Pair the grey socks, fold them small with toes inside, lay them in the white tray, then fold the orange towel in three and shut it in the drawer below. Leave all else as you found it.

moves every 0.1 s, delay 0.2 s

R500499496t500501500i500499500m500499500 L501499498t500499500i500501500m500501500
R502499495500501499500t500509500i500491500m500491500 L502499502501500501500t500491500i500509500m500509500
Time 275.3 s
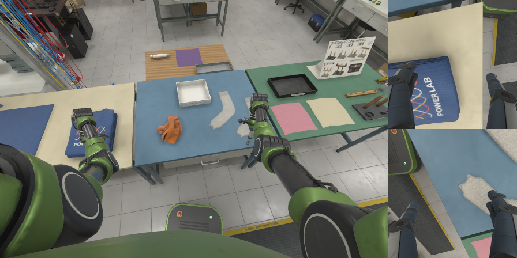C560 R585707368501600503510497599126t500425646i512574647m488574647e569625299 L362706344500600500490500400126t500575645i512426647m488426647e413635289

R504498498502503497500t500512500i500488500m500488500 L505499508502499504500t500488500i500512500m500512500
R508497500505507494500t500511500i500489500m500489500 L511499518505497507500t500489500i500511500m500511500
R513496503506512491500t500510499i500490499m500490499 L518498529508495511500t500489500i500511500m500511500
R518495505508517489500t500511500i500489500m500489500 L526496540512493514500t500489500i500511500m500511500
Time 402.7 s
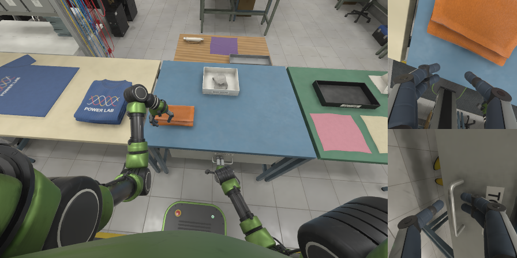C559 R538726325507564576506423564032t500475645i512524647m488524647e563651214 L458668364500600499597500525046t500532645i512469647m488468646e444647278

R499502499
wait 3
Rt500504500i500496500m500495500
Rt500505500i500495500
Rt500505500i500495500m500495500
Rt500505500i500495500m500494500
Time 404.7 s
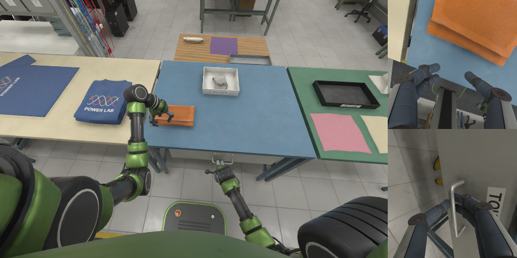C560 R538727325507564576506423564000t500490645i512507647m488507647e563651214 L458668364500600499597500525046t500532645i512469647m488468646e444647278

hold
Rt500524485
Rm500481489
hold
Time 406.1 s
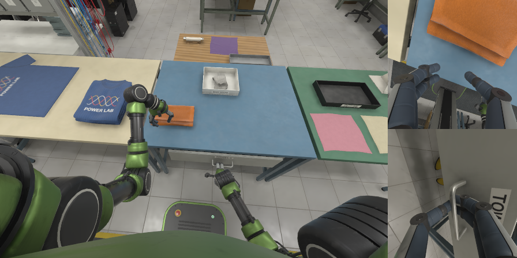C560 R537728318507565576506424565000t500496642i512503644m488503645e566649208 L458668363500600499597500525046t500532645i512469647m488468646e444647278

R495498446496500501500
R495498446496500501500
R495498446496500500500i500482490m500480488
R494499446496500500500
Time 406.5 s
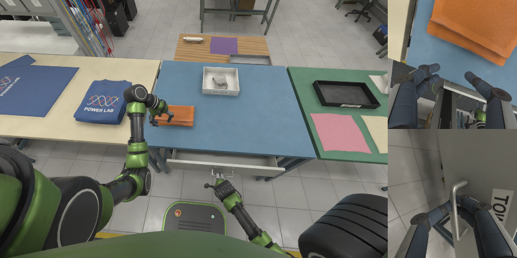C560 R536728302507568573507427568000t500497642i512503644m488503645e576645202 L458668363500600499597500525046t500532645i512469647m488468646e444647278

R494499446496500500500
R494499446496500501500
R494499447496500501500
R494499448496500500500
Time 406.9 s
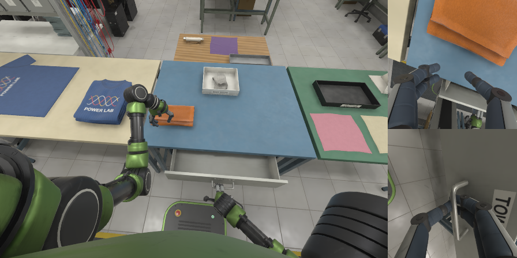C560 R534728285507572569507430571000t500498642i512503644m488503645e591641204 L458668363500600499597500525046t500532645i512469647m488468646e444647278

R495498454497500500500
R495498460497500500500
R496498469
R496498476
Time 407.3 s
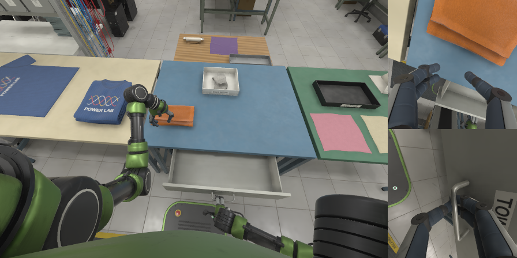C560 R533729270507574566507433574000t500498642i512503644m488503645e604638218 L458668363500600499597501525046t500532645i512469647m488468646e444647278

R497498484
hold
hold
hold
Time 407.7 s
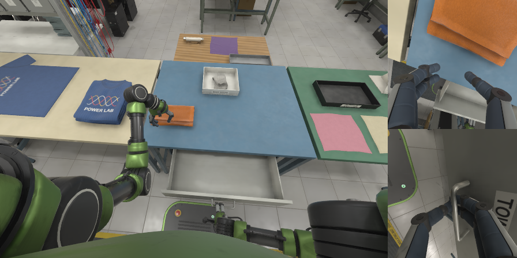C560 R533729264507575565507434575000t500498642i512503644m488503645e606638226 L458668363500600499597500525046t500532645i512469647m488468646e444647278

R498499495t500516490i500486493m500484492 Lt500501500i500499500
R498499496t500506497i500495498m500494498
Rt500499500i500501500m500501500
Rt500498500i500502500m500502500
R498498494t500497500i500503500m500503500
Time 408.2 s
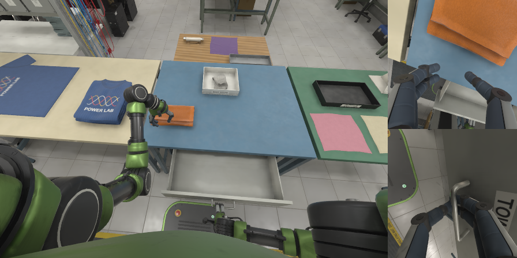C560 R533729265507575565507434575000t500497642i512504645m488503646e606638226 L458668363500600499597500525047t500533645i512468647m488468646e444647278

R498496493t500496499i500504499m500503499
R498490489t500484502i500514501m500515500
R499483485t500472502i500525500m500526499
R498474482499502502500t500470502i500528499m500529498
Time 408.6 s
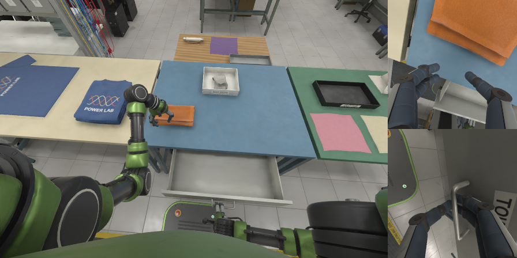C559 R532728264506575565507434575000t500492642i512510645m488509646e607637228 L458668364500600499597500525047t500533645i512468647m488468646e444647278

R498468485498505505500t500484501i500517500m500518499
R496462496496511510500t500496501i500505501m500505501
R496459507494517514500i500498501m500497501
R495459517493521516500t500502500i500497501
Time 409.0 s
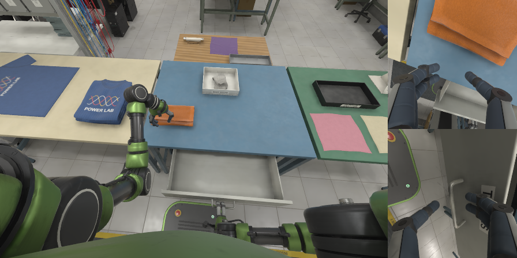C559 R532718260506577564512436576054t500464645i512535646m488536645e612634233 L458668364500600499597500525047t500533645i512468647m488468646e444647278

R495461522493522516500
R494464527494522515500
R492466534493523516500
R490468541492525516500
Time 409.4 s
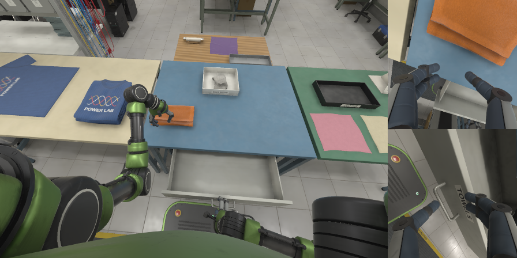C559 R530704266505583555542448575048t500467645i512532647m488532646e606631203 L458668364500600499597500525047t500533645i512468647m488468646e444647279

R487469550490528516500
R485470556489529515500
R484470560488531515500
R484470560488531514500
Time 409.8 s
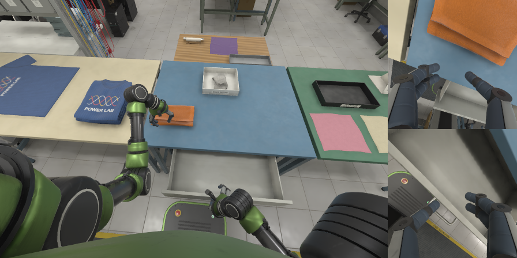C559 R527693281504589544571466562048t500467645i512532647m488532646e579640193 L458668364500600499597500525047t500533645i512468647m488468646e444647279

R483472561488530512500 L499501501500501500500
R482476562489528510500 L497502504500502499500
R480483566490522509500 L493505511500503498500
R479490569492517508500 L490507517500505497500
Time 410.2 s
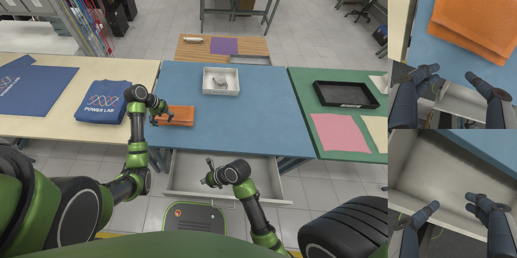C559 R521683302502596529593487534048t500467645i512532647m488532646e563651214 L458668364500600499597500524047t500533645i512468647m488468646e444647279

R478496573493512507500 L486509523500507497500
R478499574494509506500 L485511526500508496500
R478500575494507505500 L484511527501508496500
R478501574494507505500 L484511528501508496500
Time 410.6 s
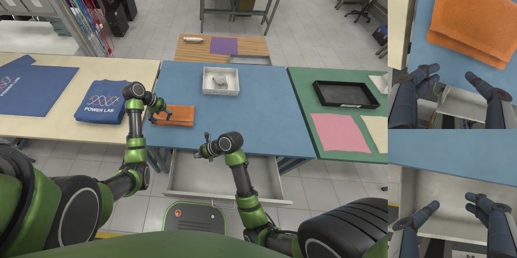C560 R514679327498598519599499515048t500467645i512532647m488532646e554653241 L455671371503600499598497518047t500533645i512468647m488468646e442644286

R478501574494507506500 L484511527501508496500
R478501574495507506500 L484511528501508496500
R479501574495507506500 L484511527501508496500
R479501574495507505500 L484511528501508496500
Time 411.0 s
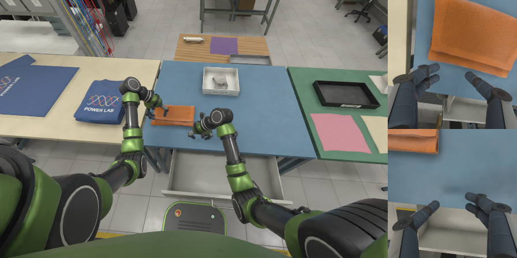C560 R507680353493599511600506506048t500467645i512532647m488532646e547647267 L449675381508600499599492508047t500533645i512468647m488468646e438638295

R479501571494507505500 L485510526501508496500
R480501566495506504500 L486509524502507497500
R485501551496505504500 L489507518502506497500
R490500534498503503500 L493505512501504498500
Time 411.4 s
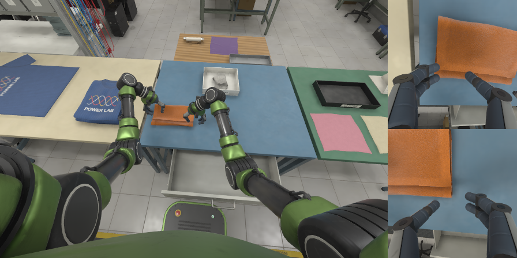C560 R499680379488599504599512497048t500467645i512532647m488532646e542632292 L444679391513599498599487498047t500533645i512468647m488468646e434630305

R495500516499502502500 L497502505
hold
hold
hold
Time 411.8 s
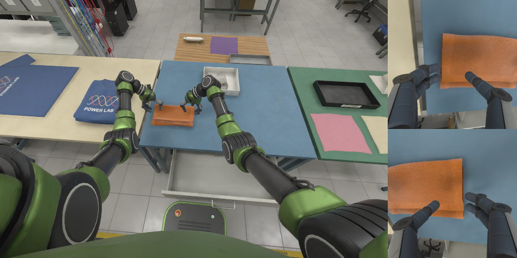C560 R496680391485599500599515493048t500467645i512532647m488532646e540622302 L441681395515599498599485493047t500533645i512468647m488468646e433626309

hold
R501503497 L501502498
R501507497 L501506498
R502513497 L501512497
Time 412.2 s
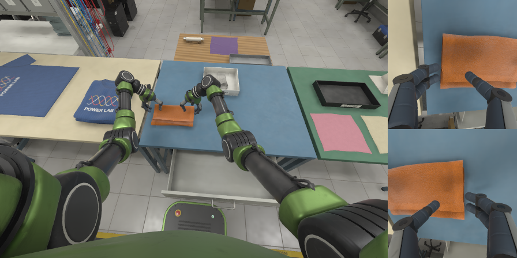C560 R495680391485599501599515493048t500467645i512532647m488532646e540622302 L441681395515599499599485493047t500533645i512468647m488468646e432626309

R502517496 L501517497
R502521496501500499500 L501521496
R502521495 L501521496
R502518495 L501517496
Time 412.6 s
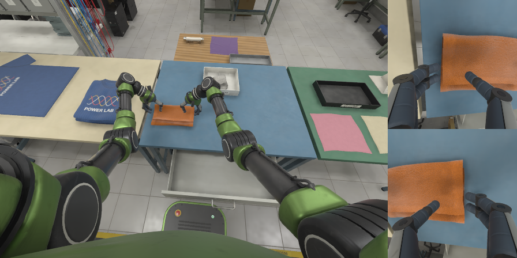C560 R495685391485599501599515493048t500467645i512532647m488532646e540621303 L441685395515599498599485493047t500533645i512468647m488468646e432626310

R502512495 L501512497501500500500
R502506495
hold
hold
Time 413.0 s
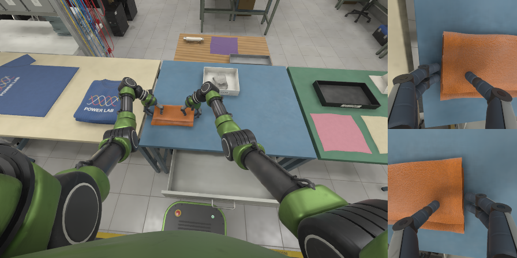C560 R496691391486599501599514493048t500467645i512532647m488532646e540620303 L441691395515599499599485493047t500533645i512468647m488468646e432625310

hold
Rt500504500i500495499m500496500 L502499497t500496500i500504500m500504500
R500500496t500505500i500495500m500495500 L503499497t500495500i500505500
R499500496i500495500 L504499497i500505500m500504500
R497500495t500505500i500495500m500495500 L505500497t500495500i500505500m500504500
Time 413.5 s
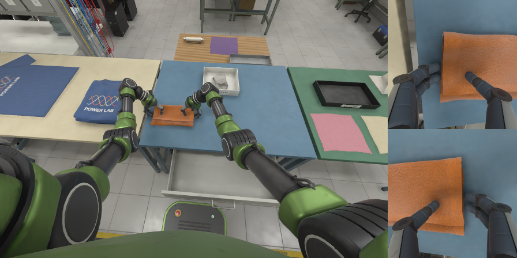C560 R496692391486599501599514493046t500468645i512530647m488531646e540620303 L441692395515599499599485493045t500532645i512469647m488470646e432626310

R497500495t500505500i500495500m500495500 L505501497t500495500i500505500m500504500
R497500495t500505500i500495500 L506502497i500505500m500504500
R498499495t500505500i500495500m500495500 L506502497t500495500i500505500m500504500
R497500495t500505500i500495500 L506502497t500495500i500505500m500504500
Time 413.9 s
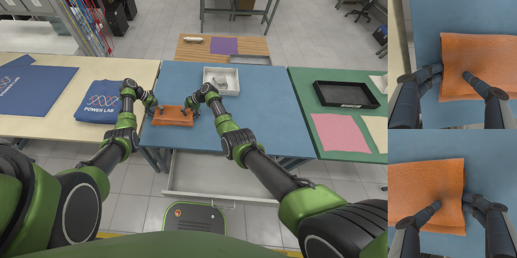C560 R494692392486599501599515493035t500473645i512525647m488525646e539619304 L442692395515599499599485493035t500527645i512475647m488474646e433626310

R497500495i500495500m500495500 L505502496t500496500i500505500m500504500
R497500495t500505500i500495500m500495500 L505501496t500496500i500505500m500504500
R498500495t500504500i500495500 L505501497t500496500i500505500m500504500
R497500495t500504500i500495500m500495500 L505502497t500496500i500505500m500504500
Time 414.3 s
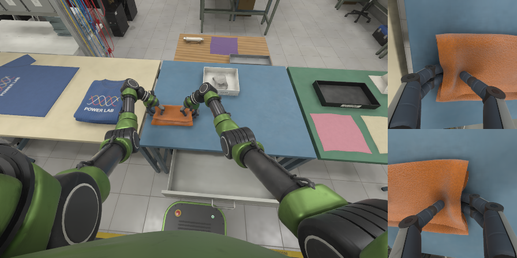C560 R493692392485599502599515493025t500478645i512519647m488521646e538619305 L444692395515599499599485493025t500522645i512481647m488479646e433626310

R497500494t500504500i500495500m500495500 L505502497t500496501i500505500m500504501
R497500494t500504500i500494500m500495500 L505502497i500506500m500504501
R497500494t500504501i500494500m500495500 L506502497t500496501i500506500m500505500
R497500494499499500500i500493499m500494499 L506502496t500495500i500507499m500507499
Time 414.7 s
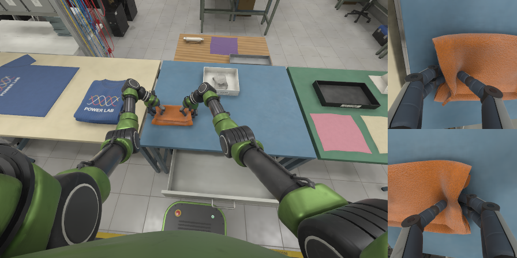C560 R492692392485599502599515493017t500482645i512515647m488516647e537618306 L445692395515599499599485493016t500517645i512485647m488482647e434626310

R497500494t500499500i500492499m500494499 L505502496t500494500i500508499m500507499
Ri500497499m500493500 Lt500500499i500504498m500507499
R500501493500500500500m500494499 L503502497t500500499m500504499
R501500493m500493499 Lt500486495i500513495m500511496
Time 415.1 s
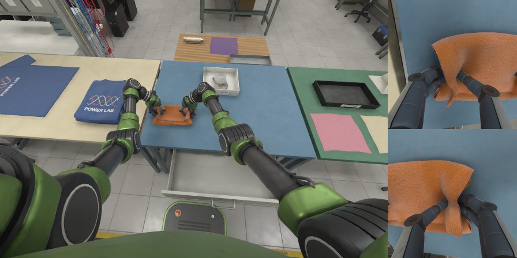C560 R490692392485599501599515493014t500482646i512513648m488513647e536615307 L446692395515599499599485493012t500515646i512487648m488485648e435627310

Rm500492499 L502502497t500474488i500521491m500519491
Rt500501500 Lt500467481i500527486m500525487
Rt500501500m500495499
Rt500512496i500489496m500489495 Li500525487
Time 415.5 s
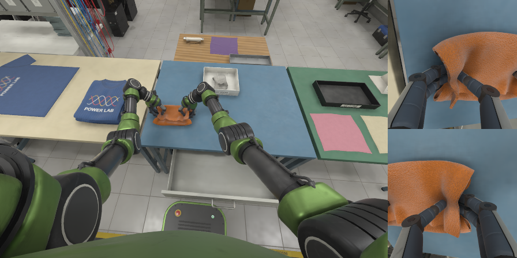C560 R490692392485599501599515493014t500480646i512513648m488510648e536616307 L447692395515599499599485493007t500513645i512490647m488489646e435627309

Rt500523490i500480491m500480490 Lt500471483m500521490
Rt500531483i500474487m500474485
hold
Rt500528485
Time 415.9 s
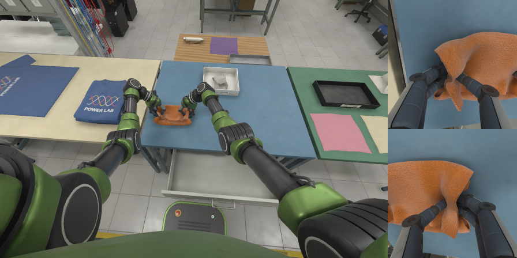C560 R490692392485599501599515493008t500483644i512508646m488507647e536616307 L447692395515599499599485493005t500512644i512490646m488491645e435627309

hold
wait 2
R501491492 L500494496
R502481492501500501500 L500484495
R503468488 L501470491i500524488
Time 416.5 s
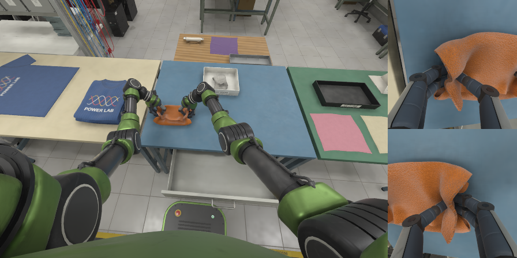C560 R490692392485599501599515493006t500484644i512507645m488507646e536616307 L447692395515599499599485493005t500512644i512490646m488491645e435627309

R507458484501501502500i500480489 L503459486500500499500
R514458475 L511460476
R523467465 L521468466499501498500
R532479455500501501500 L531480456499501499500
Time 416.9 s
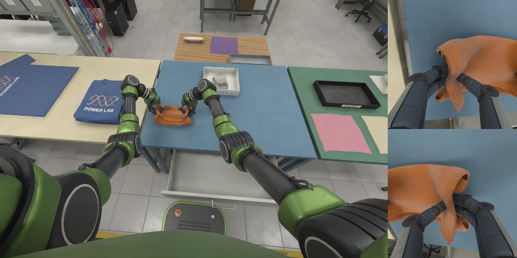C560 R492681388484599502598516493005t500484644i512507645m488506646e540626298 L447681392516599499599484493004t500512644i512491646m488491645e436631304

R538489449 L537488450
R541494445 L540493446
R541495444 L541495445500501500500
R541495443499501500500 L541495445
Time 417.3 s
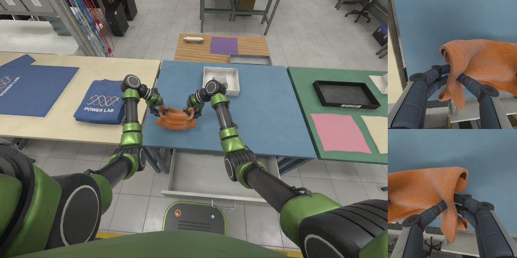C560 R502674374483599503598517492005t500484644i512506645m488506646e546639282 L457674377516599499598484493004t500512644i512491646m488491645e441641290

R541496444 L541496446
R541497444 L541496446499501499500
R541498444499501500500 L540497446
R539501443 L538500445500501500500
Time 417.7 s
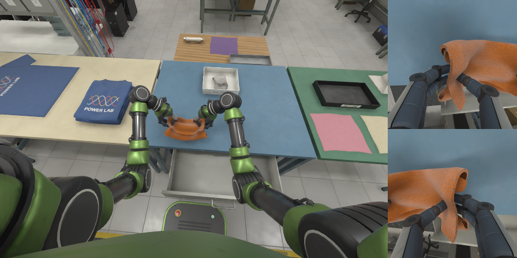C560 R516671355483598503598517491005t500484644i512506645m488506646e552648266 L471672359516599499598484492004t500512644i512491646m488491645e446648275

R536506443499501499500 L536505443
R533511442499500498500 L533511442
R531516441 L530516441500501501500
R530518441499500498500 L529518441
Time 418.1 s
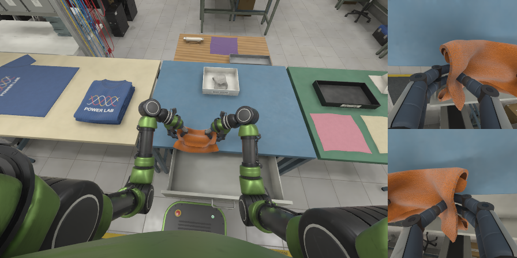C560 R529672336483599503598517490005t500484644i512506645m488506646e555652247 L484672340516599499598484491004t500512644i512491646m488491645e447652258

R529520442499500498500 L528520442500500501500
R527524446499500498500 L526524446499500501500
R523531453499499498500 L522530453
R516542466499495498500 L515542466500500501500
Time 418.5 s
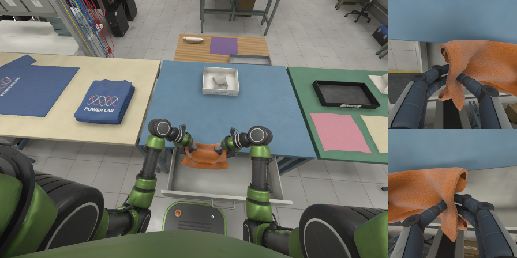C559 R539678316485599502598515490005t500484644i512506645m488506646e554653227 L494678320514599499599486491004t500512644i512491646m488491645e443653240

R509553479498491498500 L509553478500500501500
R504561489498491498500 L504563489500500502500
R501565494498493498500 L501566494
R500564496500500496500 L500565497500500502500
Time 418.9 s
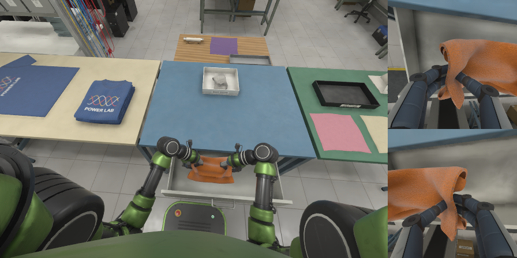C559 R545693305487599500599513497005t500484644i512507645m488506646e552652218 L500693309512599499599488491004t500512644i512491646m488491645e439652232

R499560496501505496500 L499561497
R499552497501506496500 L499553498501500501500
R500544498501504498500 L499546499
R501537499501503500500 L499539500
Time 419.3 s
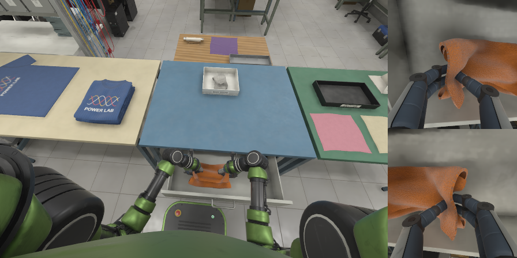C559 R545715303490600499599510496005t500484644i512507645m488506646e552651216 L500715308510600498599490491004t500512644i512491646m488491645e438652231

R501532500502503501500 L499534501
R501525500501503501500 L499526501
R500518499501503501500 L500518501
L500510500
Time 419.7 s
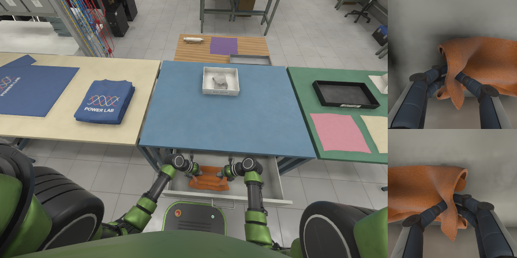C559 R545728303491600500599509493005t500484644i512507645m488506646e552652218 L500728307510600499599490491004t500512644i512491646m488491645e439652233

hold
hold
hold
R500502499
